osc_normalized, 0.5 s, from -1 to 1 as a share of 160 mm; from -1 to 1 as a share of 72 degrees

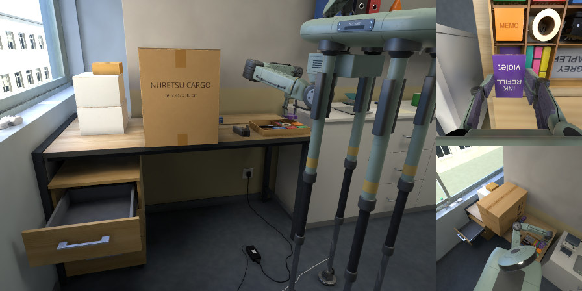R 613 -256 839, 1 0 -100, 30 95 0, 57. Base. Camera -552 1018 1194, 79 -51 -33, -53 -85 2

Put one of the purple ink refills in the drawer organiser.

[-0.057, 0.022, -0.061, -0.001, 0.003, -0.003, 0.14, 0.000, 0.000, 0.000]
